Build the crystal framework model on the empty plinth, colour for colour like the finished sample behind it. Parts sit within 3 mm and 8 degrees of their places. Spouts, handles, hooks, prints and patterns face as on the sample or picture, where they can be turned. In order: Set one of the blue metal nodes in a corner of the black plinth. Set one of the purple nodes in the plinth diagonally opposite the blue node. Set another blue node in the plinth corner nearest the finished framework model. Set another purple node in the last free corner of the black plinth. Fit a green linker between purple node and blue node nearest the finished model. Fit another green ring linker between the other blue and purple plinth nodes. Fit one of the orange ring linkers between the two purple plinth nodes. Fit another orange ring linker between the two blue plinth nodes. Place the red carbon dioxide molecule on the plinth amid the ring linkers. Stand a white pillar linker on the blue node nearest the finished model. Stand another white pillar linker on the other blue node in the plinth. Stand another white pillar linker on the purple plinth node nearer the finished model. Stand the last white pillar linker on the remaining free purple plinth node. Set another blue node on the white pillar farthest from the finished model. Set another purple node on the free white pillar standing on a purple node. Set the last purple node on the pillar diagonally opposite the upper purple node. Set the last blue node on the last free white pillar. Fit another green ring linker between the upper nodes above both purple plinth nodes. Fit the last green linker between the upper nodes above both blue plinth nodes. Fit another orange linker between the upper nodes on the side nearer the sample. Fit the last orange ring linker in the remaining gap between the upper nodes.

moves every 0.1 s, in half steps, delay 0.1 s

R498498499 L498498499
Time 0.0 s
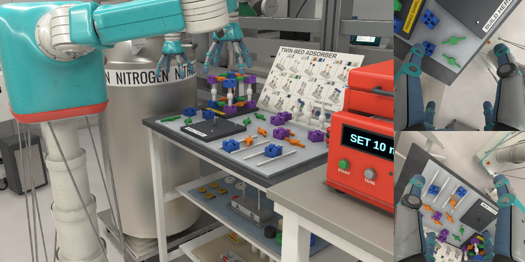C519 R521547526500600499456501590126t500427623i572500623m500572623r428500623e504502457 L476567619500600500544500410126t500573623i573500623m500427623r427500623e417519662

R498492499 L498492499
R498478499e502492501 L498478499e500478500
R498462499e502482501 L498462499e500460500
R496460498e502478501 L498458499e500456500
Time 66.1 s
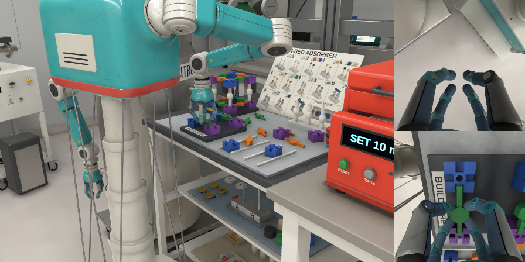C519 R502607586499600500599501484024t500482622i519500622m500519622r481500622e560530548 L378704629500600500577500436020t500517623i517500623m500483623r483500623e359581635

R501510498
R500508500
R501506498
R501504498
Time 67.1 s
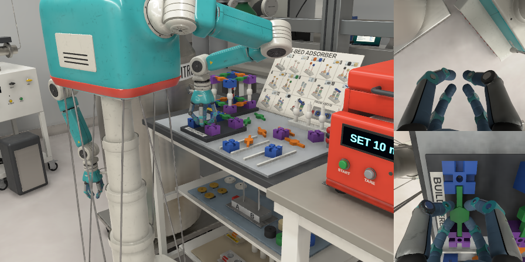C519 R502608586499600500599501484027t500480622i520500622m500521622r480500622e559531548 L378704629500600500577500436020t500517623i517500623m500483623r483500623e359581635

R501480498t500497500i502500500m500503500r498500500
R503462499500502500500m500502500r498500500
R513454499500506500500e513462494
R529458496500510500500t500498500i502500500m500501500r498500500
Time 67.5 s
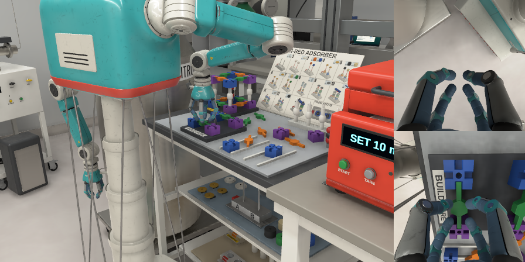C519 R502603586499600500598501482033t500477623i522500623m500523622r477500622e560528548 L378704629500600500577500436020t500517623i517500623m500483623r483500623e359581635

R558474494500514500500t500498500i503500500m500502500r498500500
R583494491500520500500m500502501r498500501
R597504488500524500500t500498501m500502501r498500501
R601506488501528498500
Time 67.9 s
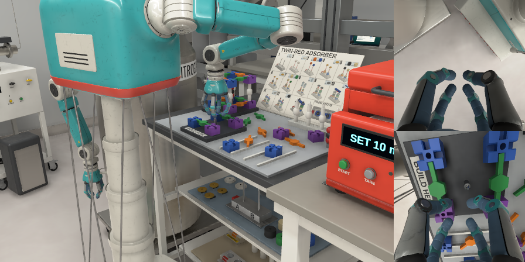C519 R517600585499600500595501470036t500475623i525500623m500525623r475500623e565521539 L378704629500600500577500436020t500517623i517500623m500483623r483500623e360581635

R603506488501530498500
R602504490500530500500i501500501r499500500
R602504490500530500500
R599508489501526498500
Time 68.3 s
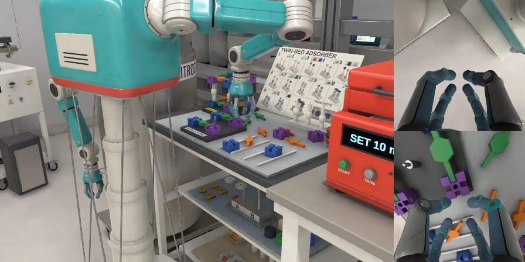C519 R539601582499600500586501450038t500474624i526500623m500526623r474500623e568516525 L378704629500600500577500436020t500517623i517500623m500483623r483500623e360581635

R580516492501520498500
R558526494500514500500
R531532497498510499500
R509532499501506498500e498516510
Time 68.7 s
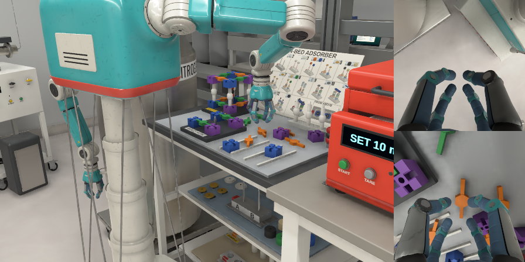C519 R555607581500600500578500437038t500474624i526500624m500526623r474500623e568517520 L378704629500600500577500436020t500517623i517500623m500483623r483500623e360581635

R501520498e499508508
R498506499
R498498499500500500500
R498498499
R500500500
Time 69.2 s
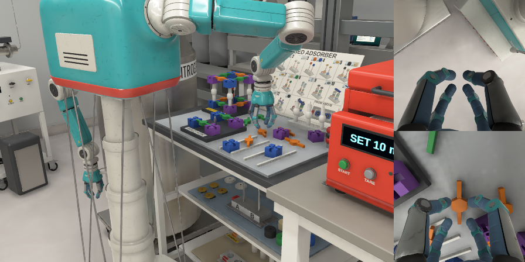C519 R555610581500600500577500437038t500474624i526500624m500526623r474500623e567517521 L378704629500600500577500436020t500517623i517500623m500483623r483500623e359581635

R499508497
R499518497
R499522497
R501520498
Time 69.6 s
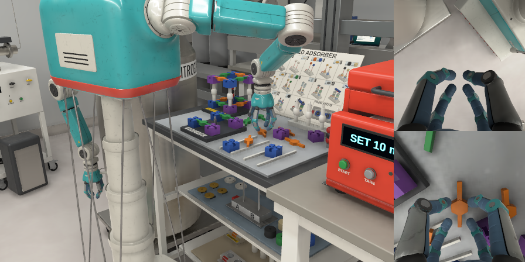C519 R555613580500600500577500437038t500474624i526500624m500526623r474500623e567519521 L378704629500600500577500436020t500517623i517500623m500483623r483500623e359581635

R501516498
R498512499
hold
hold
